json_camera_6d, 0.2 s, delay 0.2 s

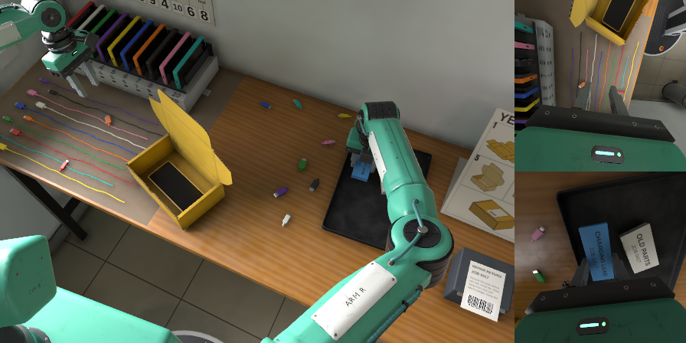R 287 -18 1169, 4 51 86, 93 29 -21, 42. L -423 -213 1082, 15 61 78, -47 73 -49, 35. Base. Camera 1044, -4 -51 -86
{"right": {"position": [0.287, -0.018, 1.169], "rotation": [0.355, -0.812, 0.463, 0.934, 0.286, -0.213], "gripper": 0.042}, "left": {"position": [-0.423, -0.213, 1.082], "rotation": [0.868, 0.295, -0.400, -0.474, 0.733, -0.489], "gripper": 0.035}, "base": [0.000, 0.000, 0.000]}

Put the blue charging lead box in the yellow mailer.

{"right": {"position": [0.261, -0.047, 1.090], "rotation": [0.372, -0.805, 0.463, 0.927, 0.298, -0.226], "gripper": 0.032}, "left": {"position": [-0.423, -0.212, 1.081], "rotation": [0.868, 0.295, -0.400, -0.474, 0.733, -0.488], "gripper": 0.035}, "base": [0.000, 0.000, 0.000]}
